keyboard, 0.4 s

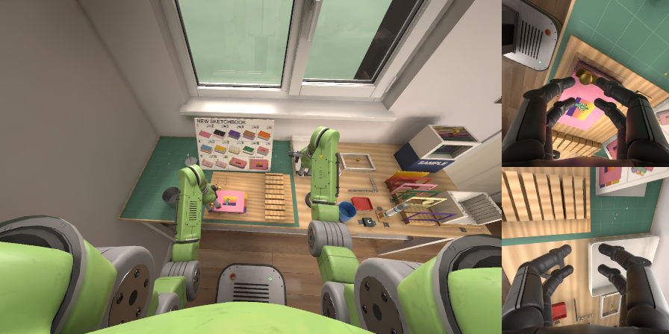R 237 646 459, -3 97 26, 5 -25 97, 39, tips 19 -28 147, 18 28 147, -18 28 147, -18 -28 147. L -177 751 324, 13 99 5, -41 0 91, 30, tips 19 23 147, 18 -23 147, -18 -23 147, -18 23 146. Base. Head 2 55. Camera 835, 0 82 58, 100 0 0

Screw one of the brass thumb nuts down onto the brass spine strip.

L> a12 w8 q48 x1
